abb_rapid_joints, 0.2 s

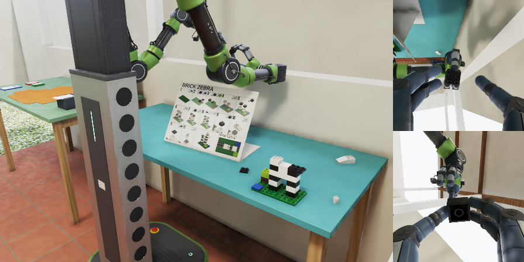R joints 8 22 65 89 -102 -106, 556 -75 404, -20 76 62, -11 -65 75, 25, tips 0 -21 144, 12 22 146, -12 21 147. L joints -12 7 131 15 -71 -139, 544 6 436, 27 -70 -66, 96 18 20, 50, tips 0 34 145, 12 -33 146, -12 -33 146. Torso joints 727. Base. Camera -692 -1000 581, 68 65 -35, 68 -73 -2
T_ROB_R: MoveAbsJ [7.8,21.8,65.2,88.9,-102.2,-105.7], vmax, fine, tool0;
T_ROB_R: g_MoveTo 24.9;
T_ROB_R: Set_thumb [0.0,-20.8,144.0];
T_ROB_R: Set_index [11.5,21.5,146.4];
T_ROB_R: Set_middle [-11.5,20.9,146.5];
T_ROB_L: MoveAbsJ [-11.9,6.8,131.0,14.9,-70.9,-139.4], vmax, fine, tool0;
T_ROB_L: g_MoveTo 49.6;
T_ROB_L: Set_thumb [0.0,34.0,145.3];
T_ROB_L: Set_index [11.5,-32.7,146.4];
T_ROB_L: Set_middle [-11.5,-32.7,146.4];
Set_torso [727.0];
Set_base [0.0,0.0,0.0];

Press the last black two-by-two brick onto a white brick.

T_ROB_R: MoveAbsJ [7.6,21.6,65.4,89.2,-101.9,-105.4], vmax, fine, tool0;
T_ROB_R: g_MoveTo 9.9;
T_ROB_R: Set_thumb [0.0,7.3,131.0];
T_ROB_R: Set_index [11.5,-4.4,135.4];
T_ROB_R: Set_middle [-11.5,-4.4,135.8];
T_ROB_L: MoveAbsJ [-11.9,8.2,128.5,22.6,-68.8,-141.7], vmax, fine, tool0;
T_ROB_L: g_MoveTo 49.7;
T_ROB_L: Set_thumb [0.0,34.2,145.4];
T_ROB_L: Set_index [11.5,-32.6,146.5];
T_ROB_L: Set_middle [-11.5,-32.6,146.5];
Set_base [-0.1,0.0,0.0];
